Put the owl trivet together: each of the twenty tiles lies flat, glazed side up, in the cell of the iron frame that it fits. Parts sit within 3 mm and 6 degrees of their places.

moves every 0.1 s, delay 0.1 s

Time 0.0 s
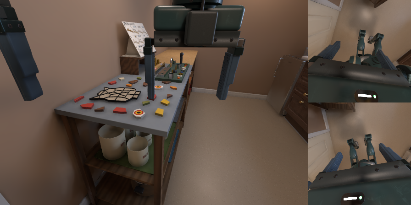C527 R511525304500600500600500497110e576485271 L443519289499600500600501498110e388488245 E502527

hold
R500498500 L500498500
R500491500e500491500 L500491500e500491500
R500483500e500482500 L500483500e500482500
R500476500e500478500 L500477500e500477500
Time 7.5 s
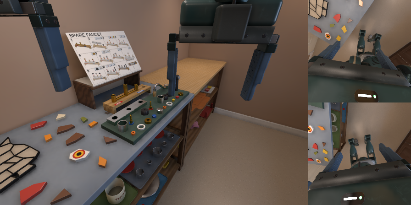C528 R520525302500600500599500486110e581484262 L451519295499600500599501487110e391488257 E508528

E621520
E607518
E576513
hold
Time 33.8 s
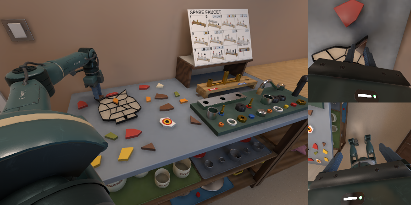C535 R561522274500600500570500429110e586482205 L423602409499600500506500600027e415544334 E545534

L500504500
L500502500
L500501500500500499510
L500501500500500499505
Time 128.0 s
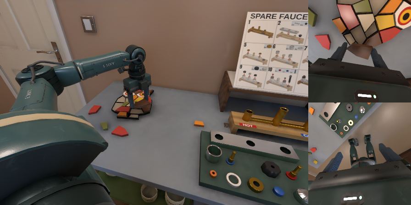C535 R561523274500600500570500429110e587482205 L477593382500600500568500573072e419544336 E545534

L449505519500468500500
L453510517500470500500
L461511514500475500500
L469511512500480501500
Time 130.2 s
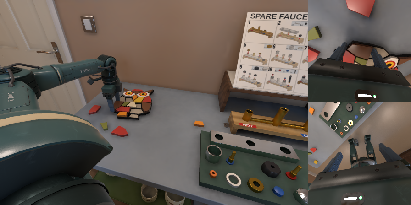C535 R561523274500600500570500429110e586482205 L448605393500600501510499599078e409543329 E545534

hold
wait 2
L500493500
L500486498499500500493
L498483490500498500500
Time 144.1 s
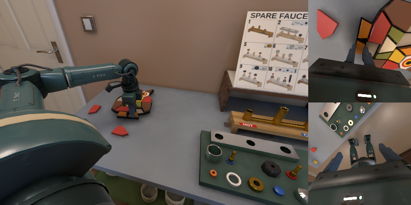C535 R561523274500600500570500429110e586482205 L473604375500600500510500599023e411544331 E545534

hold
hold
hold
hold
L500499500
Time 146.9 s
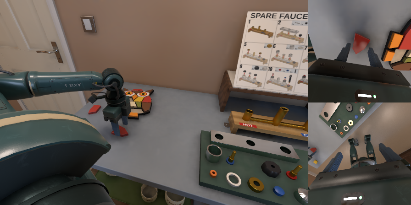C535 R561523274500600500570500429110e586482205 L464605352500600500532500595053e398539317 E545534

L499506500
L500503500
hold
hold
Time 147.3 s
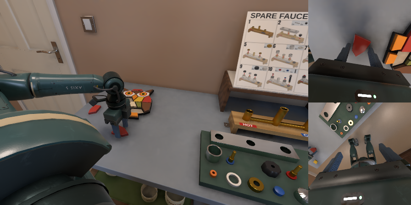C535 R561523274500600500570500429110e586482205 L463607352500600500532500595053e398539317 E545534

L500500500500500500484
hold
hold
hold
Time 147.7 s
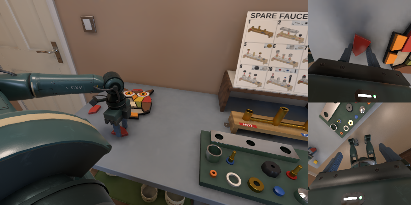C535 R561523274500600500570500429110e586482205 L464607352500600500532500595041e398539317 E545534

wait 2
L500493500500500500496
L499486501500499500500
L498480508500492500500
L496476518500483500500
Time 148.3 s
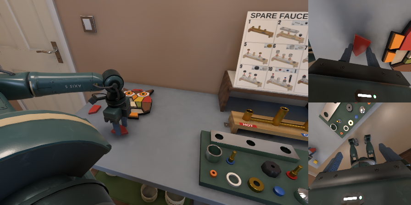C535 R561523274500600500570500429110e586482205 L463604352500600500531500595041e398539317 E545534

L494476530500473500500
L493479538500464500500
L492487543500459500500
L491495545500457500500
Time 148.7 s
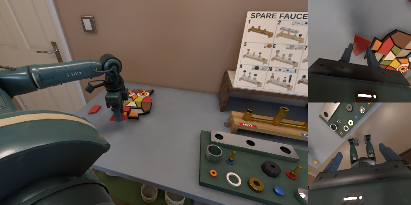C535 R561523274500600500570500429110e586482205 L461595363500600500493500600041e400539320 E545534

L491500546500456500500
L491500546500455501500
L490501546500456501500
L491502546501456500500
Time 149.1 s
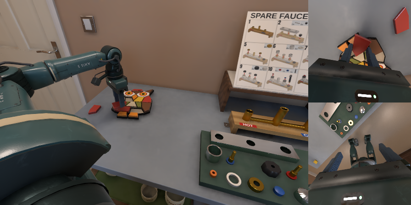C535 R561523274500600501570500429110e586482205 L457593383500600499433501574041e407542327 E545534

L491505544501457500500
L491508541500460501500e527504519
L493510535500467501500e526503517
L494511528501474501500e522502513
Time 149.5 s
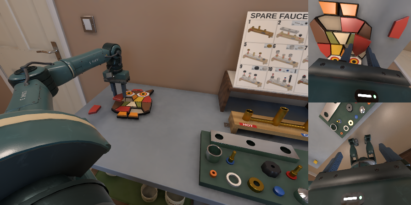C535 R561523274500600501570500429110e586481205 L454595400501600499404501527041e418544336 E545534

L496509519501483500500
L498506511500490500500
L499504505
hold
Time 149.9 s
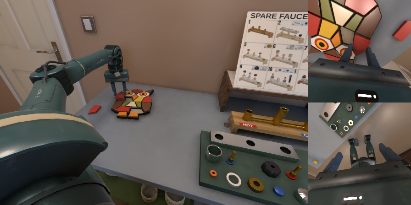C535 R561523274500600500570500429110e586482205 L452599410500600500400500491041e426545340 E545534

hold
hold
L500504500
L501509500
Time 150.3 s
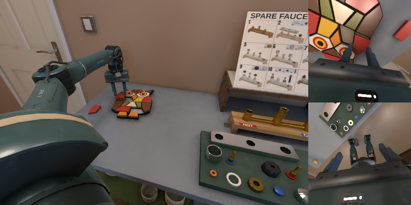C535 R561523274500600500570500429110e586482205 L451599411500600500400500491041e426546340 E545534

L501511500
L500510500
L500507500
L500505500
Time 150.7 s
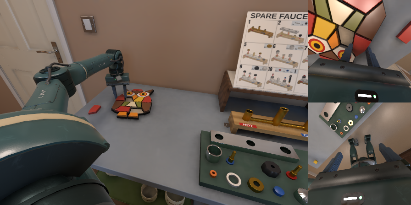C535 R561523274500600500570500429110e586482205 L451604411500600500400500491041e426547340 E545534

hold
L500503500500500500510
L500503500500500500505
hold
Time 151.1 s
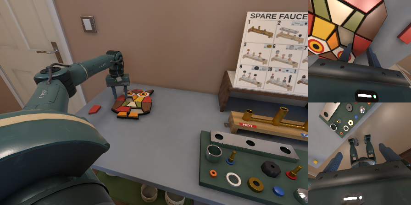C535 R561523274500600500570500429110e586482205 L452605411500600500400500491046e426547340 E545534

hold
hold
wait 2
L500494500
L499487498
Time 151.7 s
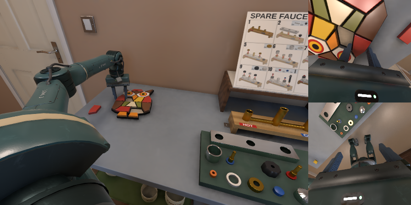C535 R561523274500600500570500429110e586482205 L451605411500600500400500491046e426547340 E545534

L491482493500503500500
L482483487501505500500
L471489480501508500500
L463496473500510500500
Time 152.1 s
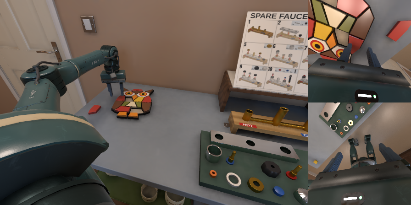C535 R561523274500600500570500429110e586482205 L448598408500600500400500495046e421545337 E545534

L460500470500511500500
L461503471500511500503
L466506475499510500500
L473508480499508500500
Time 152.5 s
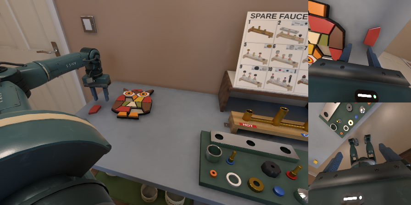C535 R561523274500600500570500429110e586482205 L429598395500600501401500512049e405541325 E545534

L483508487500505500500
L491507493500503500500
L496504497
L498502499
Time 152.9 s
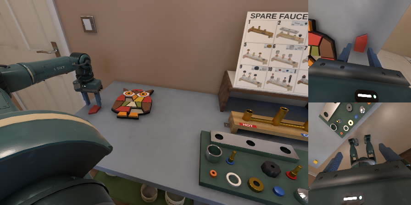C535 R561523274500600500570500429110e586482205 L423602389500600500402500520049e399539319 E545534

L500501500
hold
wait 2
L499506500
L499512500
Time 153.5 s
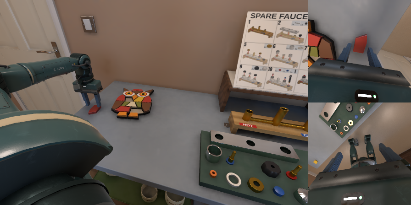C535 R561523274500600500570500429110e586482205 L423602389500600500402500520049e399539318 E545534

L499511500
L500507500
L500505500
L500503500
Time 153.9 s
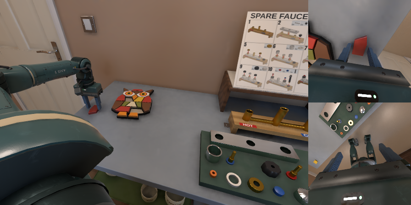C535 R561523274500600500570500429110e586482205 L422606389500600500402500520049e399539319 E545534

hold
hold
L500500500500500500485
hold
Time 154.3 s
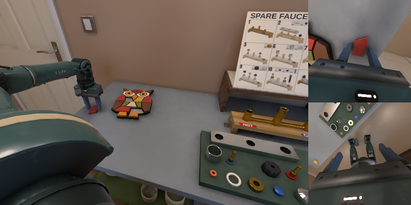C535 R561523274500600500570500429110e586482205 L422607389500600500402500520049e399539319 E545534

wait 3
L500500500500500500495
hold
hold
L500493500e498503498
L501486500500498500500
